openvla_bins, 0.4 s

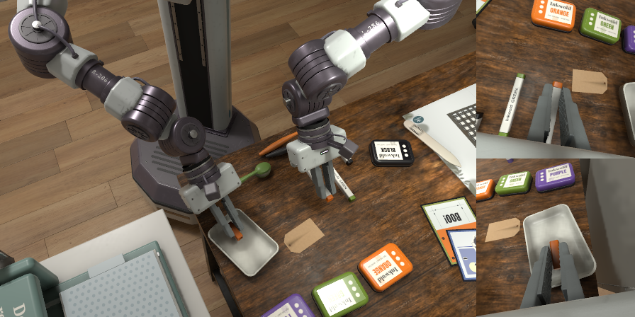R -3 153 810, 46 85 24, -79 52 -33, 13. L 185 78 829, 26 87 42, -89 38 -24, 13. Camera 1553, 0 -53 -85

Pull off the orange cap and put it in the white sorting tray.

128 133 136 128 128 128 69 128 128 128 128 128 128 0
